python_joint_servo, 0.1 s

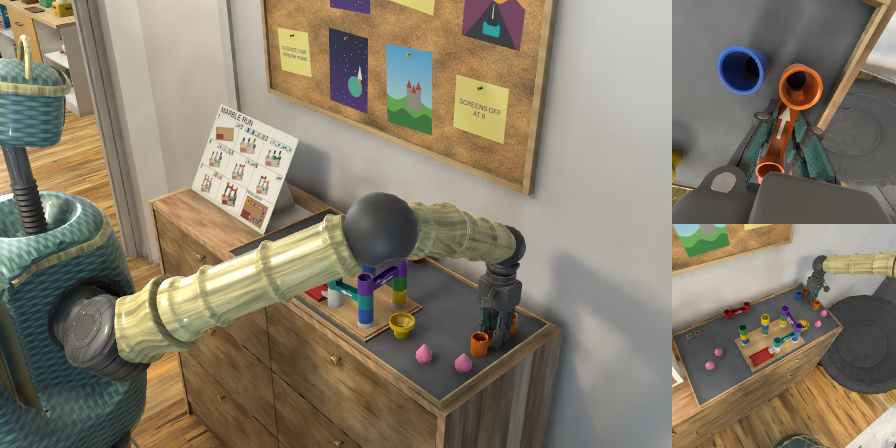R joints 131 42 19 83 -51 -59 11, 823 -511 37, 0 -1 -100, 0 -100 1, 22. Torso joints 669. Base. Camera -243 -1204 1026, 57 66 -49, 75 -67 -3
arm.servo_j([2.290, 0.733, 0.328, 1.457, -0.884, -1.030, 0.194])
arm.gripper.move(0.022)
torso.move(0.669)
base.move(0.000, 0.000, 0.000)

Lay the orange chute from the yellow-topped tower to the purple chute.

arm.servo_j([2.295, 0.735, 0.326, 1.461, -0.885, -1.027, 0.197])
arm.gripper.move(0.001)
